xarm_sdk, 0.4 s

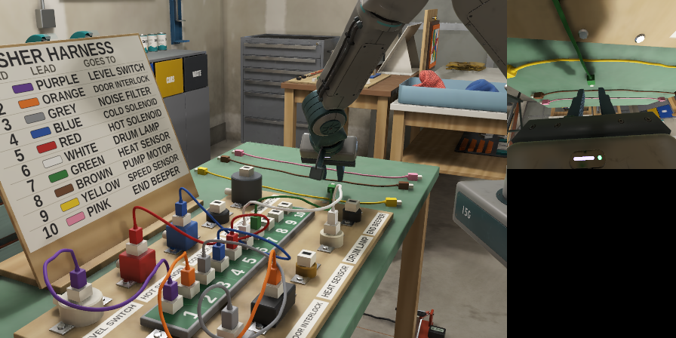R 397 -245 45, -25 -62 -75, 93 -37 0, 26. Base. Camera 672 871 417, -9 -95 -30, -100 9 0
arm.set_servo_cartesian([396.7, -245.2, 44.9, -179.6, 41.6, 68.8])
arm.set_gripper_position(199)
base.move(0.0, 0.0, 0.0)

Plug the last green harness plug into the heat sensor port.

arm.set_servo_cartesian([396.3, -246.3, 20.2, -179.9, 43.4, 69.0])
